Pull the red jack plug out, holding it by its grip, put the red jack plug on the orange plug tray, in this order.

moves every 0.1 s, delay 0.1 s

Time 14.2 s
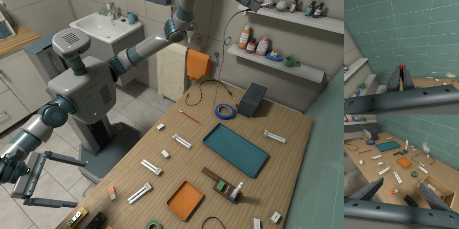C550 R423662311576565506507501400128e314679299 L577564427585537462459500409012e505613491

L500500503
hold
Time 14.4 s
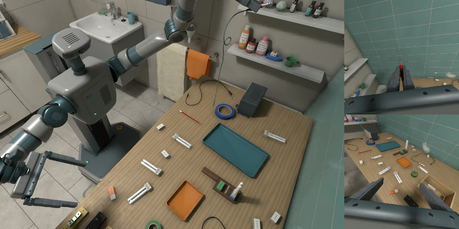C550 R423662311576565506507501400128e314679299 L577564427585537462459500409012e505613491

hold
hold
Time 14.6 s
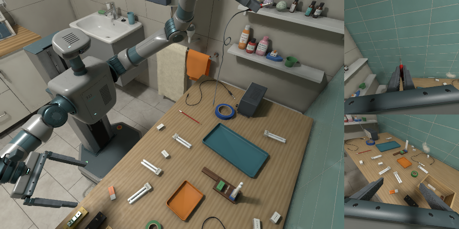C550 R423662311576565506507501400128e314679299 L577564428585537462459500409012e505614491

hold
hold
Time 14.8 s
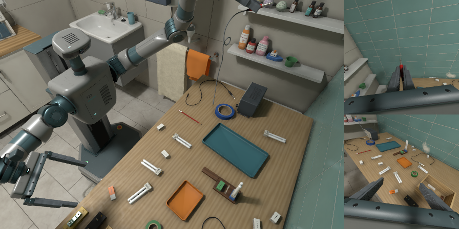C550 R423662311576565506507501400128e314679299 L577564428585537462459500409012e505614491

hold
hold
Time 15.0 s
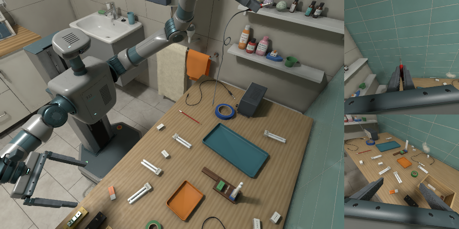C550 R423662311576565506507501400128e314679299 L577564428585537462459500409012e505614491

hold
hold
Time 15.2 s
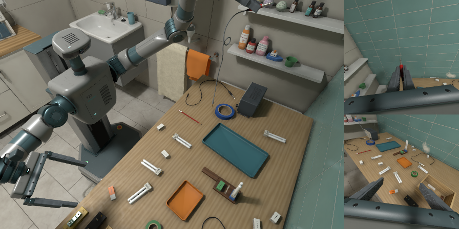C550 R423662311576565506507501400128e314679299 L577564428585537462459500409012e505614491

hold
hold
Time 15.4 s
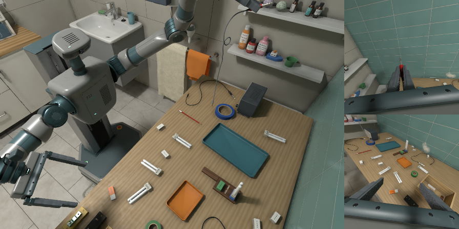C550 R423662311576565506507501400128e314679299 L577564428585537462459500409012e505614491

hold
L498502493500503500500
L496505483501507501500
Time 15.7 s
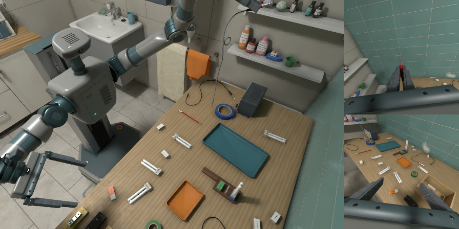C550 R423662311576565506507501400128e314679299 L577564428585537462459500409012e505614491

L494509468501512502500
L492512456501517502500
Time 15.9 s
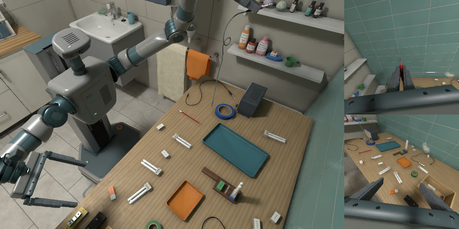C550 R423662311576565506507501400128e314679299 L576565424583538459455500411012e505614489

L489516445502520502500
L486520439502522502500
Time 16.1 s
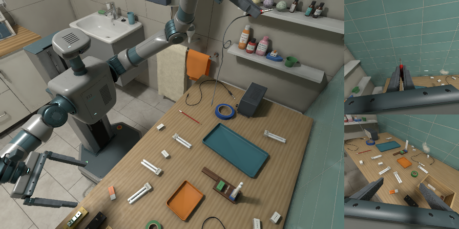C550 R423662311576565506507501400128e314679299 L575568416578540451447500415012e506615486

L483525435503523503500
L480530433503523503500e502515466
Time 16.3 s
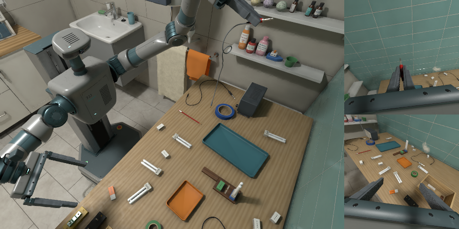C550 R423662311576565506507501400128e313679299 L573571406570542443436501423012e506617482

L477537433504522504500e503519465
L475544434504521504500e505523465
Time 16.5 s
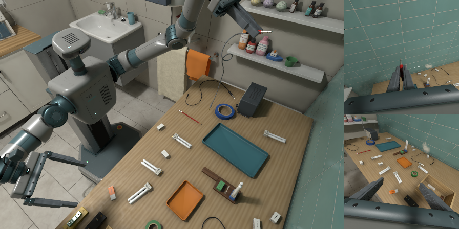C550 R423662311576565506507501400128e314679299 L569576394561544435427501432012e506619476

L472550437505518504500
L470555441506516503500
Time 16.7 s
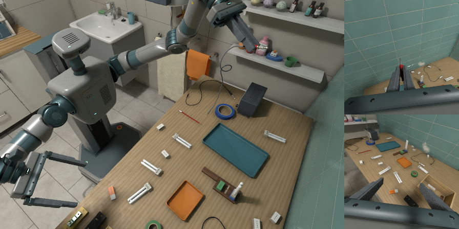C550 R423662311576565506507501400128e314679299 L565584383553548429419501441012e507624471

L468559447506513503500
L466562451507511503500
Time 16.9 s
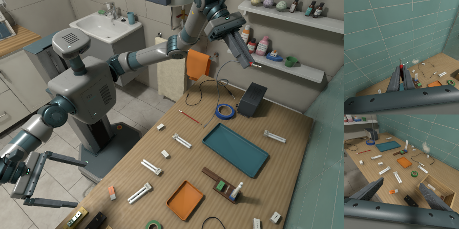C550 R423662311576565506507501400128e314679299 L560593373546551427415502448012e508629467

L466564454507509503500
L466565455507509503500
